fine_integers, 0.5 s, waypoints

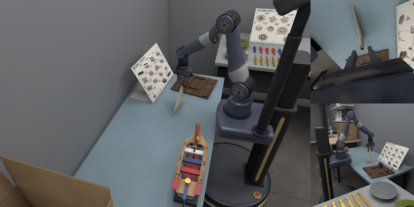R 421 -141 918, 0 0 -100, 98 -21 0, 35. Base. Camera 234 1110 1788, 23 -74 -64, -97 -26 -4
42145,-14136,91799,-24439,-19716,-18,3516,0,0,0

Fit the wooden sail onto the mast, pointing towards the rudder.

42058,-14132,86740,-24439,-19714,-20,3588,-3,-1,1
